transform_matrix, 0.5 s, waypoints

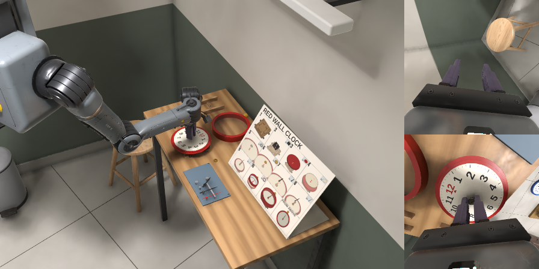R 512 -328 67, 0 0 -100, -99 -10 0, 16. L 416 227 129, 82 2 -57, -57 20 -80, 50. Base. Camera -573 -1083 1279, 62 40 -68, 54 -84 0
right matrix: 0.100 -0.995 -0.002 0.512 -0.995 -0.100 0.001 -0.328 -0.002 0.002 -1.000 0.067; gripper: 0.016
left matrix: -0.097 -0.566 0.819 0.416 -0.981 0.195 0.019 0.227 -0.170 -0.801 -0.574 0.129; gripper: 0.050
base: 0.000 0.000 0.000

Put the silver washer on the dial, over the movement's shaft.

right matrix: 0.100 -0.995 -0.001 0.512 -0.995 -0.100 0.002 -0.328 -0.002 0.001 -1.000 0.062; gripper: 0.000
